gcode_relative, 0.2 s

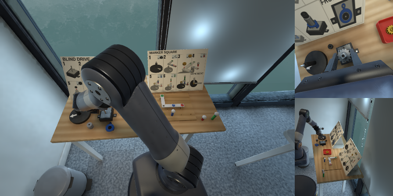R 473 296 116, 48 -12 -87, -26 -97 -1, 41. Head -14 52. Camera 14 136 719, 60 -15 -79, -24 -97 0

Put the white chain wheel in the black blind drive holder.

G91 G1 X0.2 Y0.0 Z-3.2 A0.0 B0.0 C0.0 S31.8
